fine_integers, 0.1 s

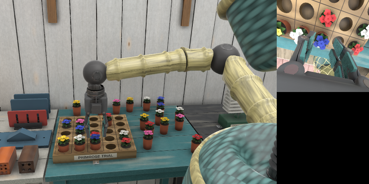R 715 -30 962, 0 0 -100, -44 -90 0, 46. Base. Camera -78 382 1475, 74 -56 -37, -59 -81 5
71513,-3041,96157,30589,-7013,90,4628,0,0,0

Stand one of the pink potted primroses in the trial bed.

70390,-6401,97923,30564,-7022,81,5528,2,0,-2
